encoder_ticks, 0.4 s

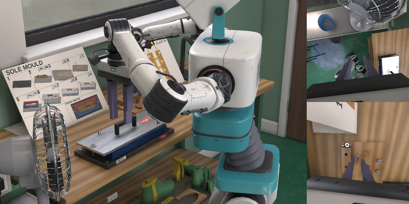R joints 98 65 -108 83 -85 80 -42, 487 -447 64, 0 0 -100, -86 52 0, 26. L joints 146 74 -111 124 -59 108 -63, 300 320 288, 1 0 -100, 91 -42 0, 45. Torso joints 334. Base. Camera -152 1599 887, 25 -89 -38, -97 -26 -1
3167,2785,816,2989,1080,2956,1571,26,3711,2887,781,3459,1379,3280,1335,45,334,0,0,2048

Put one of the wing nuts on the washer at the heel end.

3139,2773,794,2980,1077,2907,1574,26,3708,2890,779,3463,1375,3277,1336,45,337,0,0,2048
